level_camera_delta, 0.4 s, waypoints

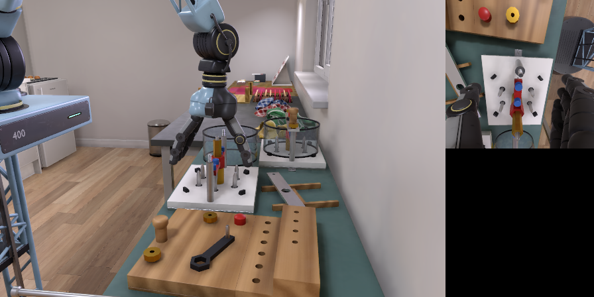R -30 277 848, -5 100 0, -99 -5 14, 152, tips 0 -91 176, 30 91 178, 0 89 178, -30 89 181. Camera 406, 0 29 96, 100 1 0

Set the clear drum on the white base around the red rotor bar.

R499490505500501498484t500511500i500486501m500487500r500489498
